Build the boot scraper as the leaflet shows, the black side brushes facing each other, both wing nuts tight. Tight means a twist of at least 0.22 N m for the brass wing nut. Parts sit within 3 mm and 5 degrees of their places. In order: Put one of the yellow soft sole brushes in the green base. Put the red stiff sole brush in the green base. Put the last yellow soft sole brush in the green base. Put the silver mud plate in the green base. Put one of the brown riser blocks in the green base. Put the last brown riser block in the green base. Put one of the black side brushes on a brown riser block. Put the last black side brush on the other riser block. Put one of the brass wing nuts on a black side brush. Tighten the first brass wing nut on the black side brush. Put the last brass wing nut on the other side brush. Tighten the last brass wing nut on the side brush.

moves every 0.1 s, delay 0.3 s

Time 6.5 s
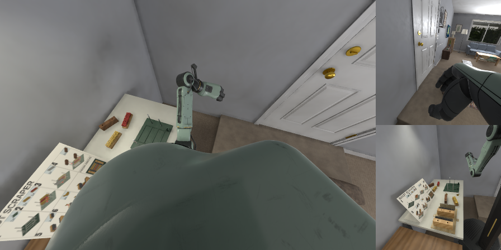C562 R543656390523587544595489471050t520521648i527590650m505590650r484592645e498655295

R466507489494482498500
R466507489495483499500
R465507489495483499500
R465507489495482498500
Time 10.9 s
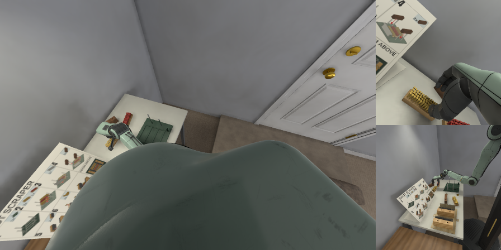C562 R370698333476596513409473530050t520521648i527590650m505590650r484592645e478663264

hold
hold
R501512503
R502521504500500499500
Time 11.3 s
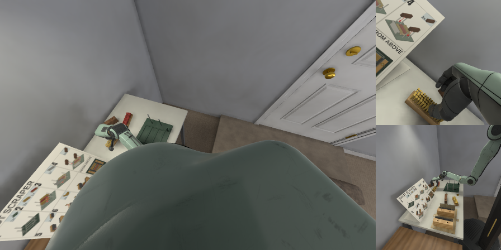C562 R367702332474596512407472524050t520521648i527590650m505590650r484592645e476663266

R501523503
R500520501t500502500i500499500m500498500r500498500
R500515500t500505500i500496500m500495500r500495500
R500511500m500495500r500495500
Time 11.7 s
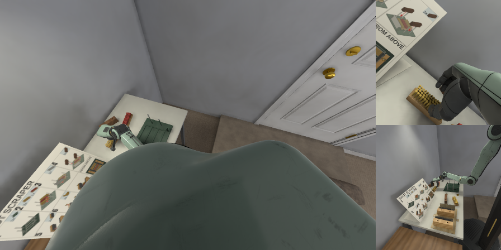C562 R368707333475596512407473524050t520521648i527590650m505590650r484592645e476663266

R500506500t500504500i500496500m500495500r500495500
Rt500503500i500496500m500495500r500495500
R500501500t500503500i500496500m500495500r500495500
Rt500504500i500496500m500495500r500495500
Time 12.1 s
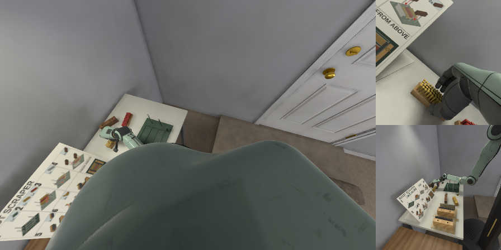C562 R368714333475596512407473524042t520525648i527587650m505586650r484587645e476663266

Rt500504500i500496500m500495500r500495500
Rt500499500i500499500m500499500r500495500
Rt500512497i500494498m500497498
Rt502525493i500488497m500493497r500497499
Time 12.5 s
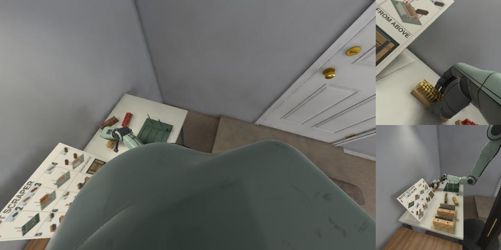C562 R368714333475596512407473524034t520528649i527583650m505581650r484581645e476663266

Rt503535488i500482495m500490496r500495498
hold
Rt503534489i499481495m501489497
hold
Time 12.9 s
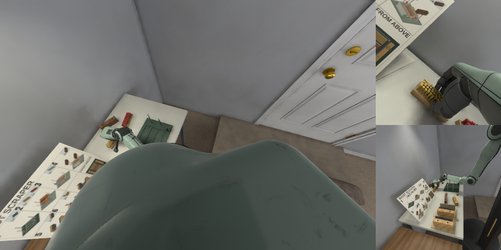C562 R368714333475596512407473524030t520530648i527581649m505579649r484577646e476663266

R500500500
R500493500t502534488i500481494m500490496
R500483501
R500477500
